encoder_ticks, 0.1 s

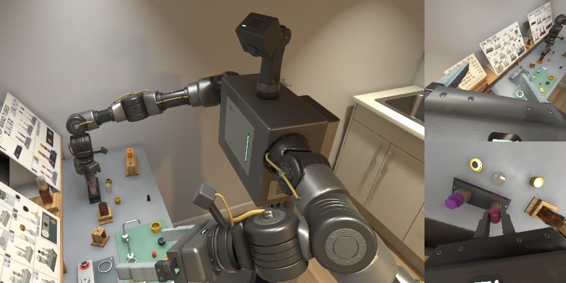R joints 71 26 -73 34 -81 -16 55, 634 -379 83, 0 0 -100, -63 77 0, 23. L joints 13 84 38 128 -68 15 -94, 453 410 558, 77 -49 -42, -63 -69 -36, 110. Torso joints 851. Base. Camera 464 736 978, -27 -79 -55, -95 30 3
2858,2344,1217,2440,1130,1863,2678,23,2199,3007,2475,3504,1277,2215,979,110,851,0,0,2048

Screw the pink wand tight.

2852,2341,1245,2430,1124,1841,2789,0,2199,3007,2475,3503,1278,2215,979,110,851,0,0,2048
